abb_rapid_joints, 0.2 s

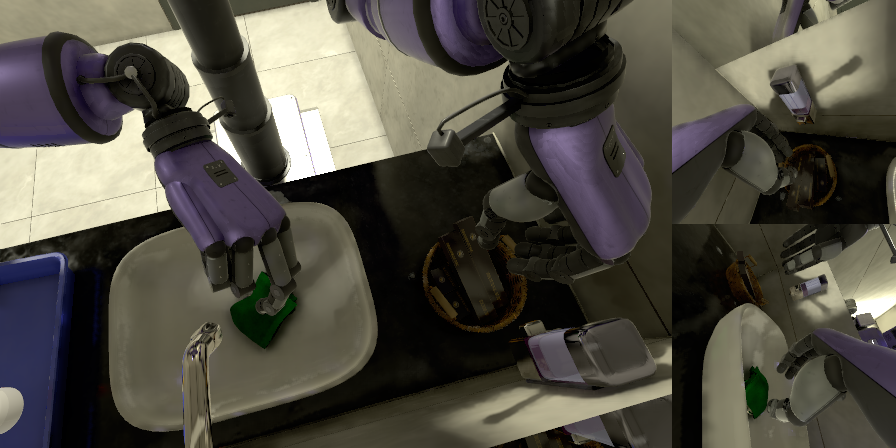R joints 38 21 -86 107 -21 -73 43, 656 0 128, 54 -25 -80, 69 68 25, 64, tips 26 37 218, 41 127 219, 11 127 219, -17 70 116, -37 68 104. L joints 17 -5 3 111 -23 -98 32, 726 390 226, -3 -11 -99, -74 -66 10, 25, tips 26 -56 217, 36 -107 219, 7 -107 219, -22 -108 213, -48 -112 191. Torso joints 722. Camera 817 128 714, -36 6 -93, 24 97 -3
T_ROB_R: MoveAbsJ [37.9,21.1,-85.7,107.0,-21.3,-72.8,42.6], vmax, fine, tool0;
T_ROB_R: g_MoveTo 63.8;
T_ROB_R: Set_thumb [26.1,37.2,217.9];
T_ROB_R: Set_index [41.1,127.2,219.2];
T_ROB_R: Set_middle [11.1,127.1,219.4];
T_ROB_R: Set_ring [-17.5,70.1,115.6];
T_ROB_R: Set_little [-37.2,67.8,104.2];
T_ROB_L: MoveAbsJ [16.8,-5.1,2.6,111.0,-22.7,-98.3,31.6], vmax, fine, tool0;
T_ROB_L: g_MoveTo 24.7;
T_ROB_L: Set_thumb [25.9,-56.5,217.2];
T_ROB_L: Set_index [36.4,-107.2,219.3];
T_ROB_L: Set_middle [6.9,-107.5,219.2];
T_ROB_L: Set_ring [-21.7,-108.5,212.9];
T_ROB_L: Set_little [-48.5,-112.1,191.3];
Set_torso [721.7];

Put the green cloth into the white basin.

T_ROB_R: MoveAbsJ [37.8,21.8,-84.7,113.4,-20.2,-78.4,39.4], vmax, fine, tool0;
T_ROB_R: g_MoveTo 64.3;
T_ROB_R: Set_thumb [26.3,37.1,217.9];
T_ROB_R: Set_index [41.1,128.1,219.1];
T_ROB_R: Set_middle [11.1,126.5,219.1];
T_ROB_R: Set_ring [-17.6,70.1,115.9];
T_ROB_R: Set_little [-36.8,67.7,104.1];
T_ROB_L: MoveAbsJ [16.7,-5.1,2.6,111.1,-22.8,-98.2,31.6], vmax, fine, tool0;
T_ROB_L: Set_thumb [25.9,-56.4,217.2];
T_ROB_L: Set_ring [-21.7,-107.9,213.0];
T_ROB_L: Set_little [-48.3,-111.5,191.2];
